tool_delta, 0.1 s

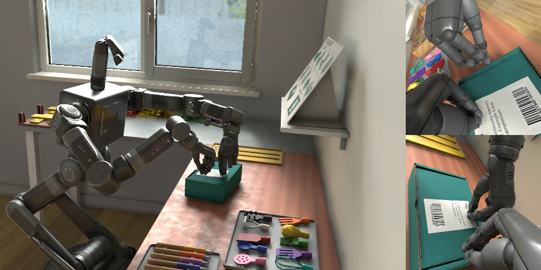R 28 616 1488, 6 100 5, 86 -8 50, 0, tips 15 43 124, 23 50 126, 6 50 125, -10 40 63, -21 39 57. L 106 642 1550, 0 100 -1, 19 1 98, 0, tips 14 -43 123, 19 -50 125, 5 -47 123, -10 -43 56, -22 -42 51. Base. Camera 731, 1 30 95, 100 -4 0

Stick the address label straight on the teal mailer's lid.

R488498518498500483500t501503499i499498499m500499499r500500498l500500498 L499502509499500500501t505475488i500513494m500510494r500500500l500501501 B500500500
